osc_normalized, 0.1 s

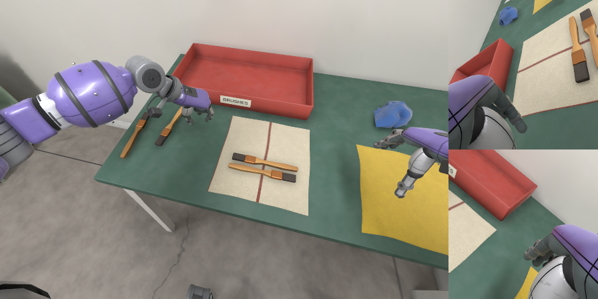R 432 -272 183, 0 0 -100, 99 14 0, 96, tips 15 -12 123, 21 106 124, 4 106 125, -13 107 122. L 533 206 93, 15 8 -99, -50 87 0, 19, tips 15 -24 124, 15 -70 125, 6 -44 74, -10 -40 66. Base. Head 15 55. Camera 137 19 548, 55 15 -82, 26 -97 0

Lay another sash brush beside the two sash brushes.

[0.000, 0.000, 0.000, 0.000, 0.000, 0.000, -1.00, 0.000, 0.000, 0.000, 0.000, 0.000, 0.000, 0.000, 0.000, 0.000, 0.000, 0.000, 0.000, 0.014, 0.087, -0.010, 0.000, -0.016, -0.100, 0.62, 0.000, 0.000, 0.000, 0.000, 0.000, 0.000, 0.000, 0.000, 0.000, 0.000, 0.000, 0.000, 0.000, 0.000, 0.000, 0.000, 0.000]
